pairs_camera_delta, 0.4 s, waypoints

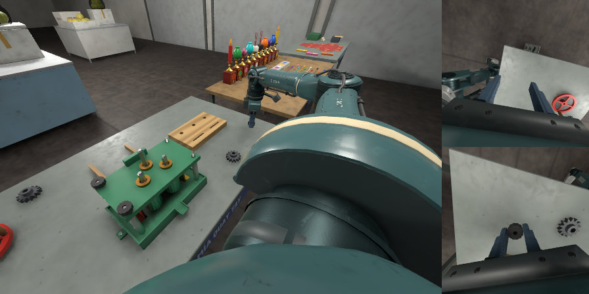R 139 -111 769, 0 75 67, -15 66 -74, 31. L -441 331 -25, 0 76 65, -82 -37 43, 60. Base. Head -54 41. Camera 1309, 0 -75 -66

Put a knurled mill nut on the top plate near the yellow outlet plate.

R: position x=-61 y=+9 z=-43 rotation rx=-0.3 ry=-24.0 rz=-20.6 grip=-31 | L: position x=+0 y=+0 z=+0 | base forward=+0 left=+0 turn_left=+0.0 | head pan=+0.1 tilt=+0.0
